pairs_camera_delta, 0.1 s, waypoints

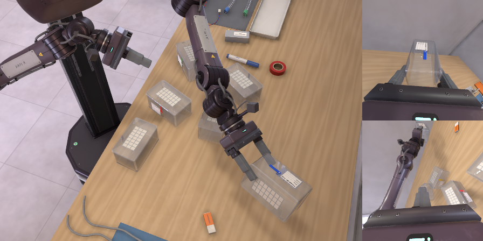R -101 -171 1047, 89 42 20, -46 71 53, 0. L 211 126 930, 54 83 -14, -70 34 -63, 80. Camera 1032, -4 -58 -81

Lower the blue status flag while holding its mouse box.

R: position x=+0 y=+0 z=+0 grip=+1 | L: position x=+0 y=-2 z=+6 rotation rx=-3.2 ry=-4.1 rz=+0.0 grip=-13
